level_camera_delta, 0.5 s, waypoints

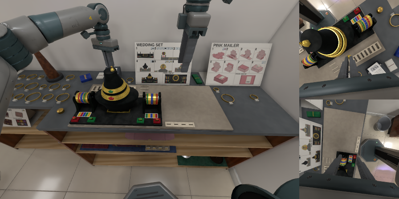R 131 216 401, 0 100 0, -3 0 -100, 60. L -217 342 556, 1 99 -11, -90 5 43, 6. Base. Head -6 46. Camera 549, 0 72 69, 100 0 0

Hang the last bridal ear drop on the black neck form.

R500500500 L508444479508429521501 B500500500
